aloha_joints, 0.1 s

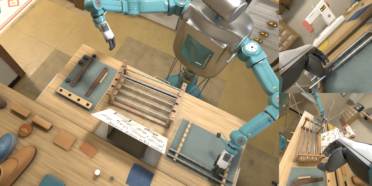R joints 93 42 -40 53 93 -110 -58, 544 -352 352, 0 0 -100, 26 97 0, 37, tips 15 21 125, 21 73 126, 4 73 126. L joints 81 71 -102 82 29 -25 75, 579 519 72, 27 7 -96, -92 -26 -28, 20, tips 15 -30 124, 21 -65 126, 5 -64 125. Torso joints 342. Base. Camera 997 241 1271, -34 -26 -90, -68 73 5
[1.414, 1.235, -1.783, 1.431, 0.502, -0.443, 1.303, 0.21, 0.015, -0.030, 0.124, 0.021, -0.065, 0.126, 0.005, -0.064, 0.125, 1.625, 0.729, -0.702, 0.919, 1.620, -1.919, -1.018, 0.38, 0.015, 0.021, 0.125, 0.021, 0.073, 0.126, 0.004, 0.073, 0.126, 0.342, 0.000, 0.000, 0.000]

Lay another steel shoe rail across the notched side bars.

[1.393, 1.235, -1.779, 1.404, 0.493, -0.413, 1.308, 0.21, 0.015, -0.030, 0.124, 0.021, -0.064, 0.126, 0.005, -0.064, 0.125, 1.625, 0.728, -0.702, 0.919, 1.620, -1.920, -1.018, 0.39, 0.015, 0.021, 0.125, 0.021, 0.074, 0.126, 0.004, 0.073, 0.126, 0.342, 0.000, 0.000, 0.000]
